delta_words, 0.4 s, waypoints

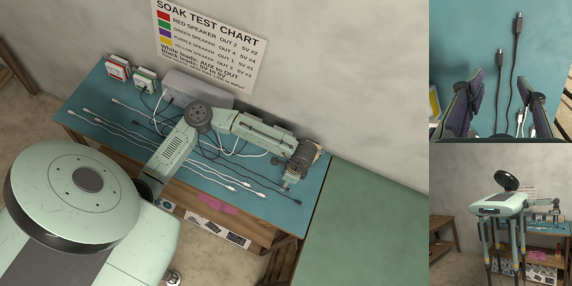R 349 1150 392, 2 100 -2, -39 -1 -92, 52. Base. Camera 1225, 6 90 43, 100 -7 0

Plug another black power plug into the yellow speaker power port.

R right 8 down 9 near 5 cw 2 tipright 1 B500500500
